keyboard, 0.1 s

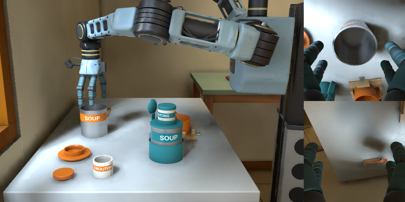R 46 99 1369, 0 100 0, -20 0 -98, 112, tips 19 -66 131, 19 66 131, -19 66 131, -19 -66 131. L -197 269 1067, 0 100 0, 20 0 98, 97, tips 19 57 131, 19 -57 131, -19 -57 131, -19 56 131. Base. Camera 396, 0 25 97, 100 0 0

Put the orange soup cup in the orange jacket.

L> f10 x1
